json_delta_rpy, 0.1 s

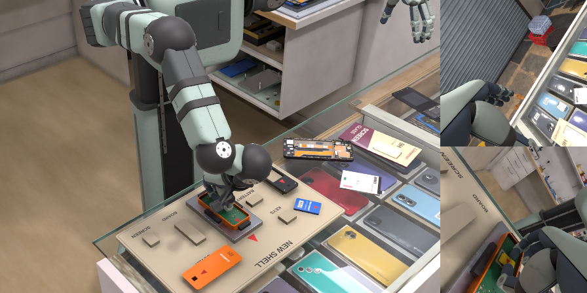R 462 -148 28, -5 10 -99, -99 -13 3, 4, tips 15 26 90, 16 50 92, 5 37 55, -8 35 50. L 462 281 317, 0 0 -100, -100 0 0, 81, tips 13 10 103, 18 -89 104, 3 -89 105, -11 -90 102. Base. Camera 1192 -572 818, -69 40 -61, 50 87 0

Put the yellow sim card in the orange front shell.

{"right": {"position": {"x": 0.1, "y": -0.3, "z": -0.6}, "rotation": {"roll": -0.5, "pitch": 0.1, "yaw": 0.0}, "grip": 0.00}}
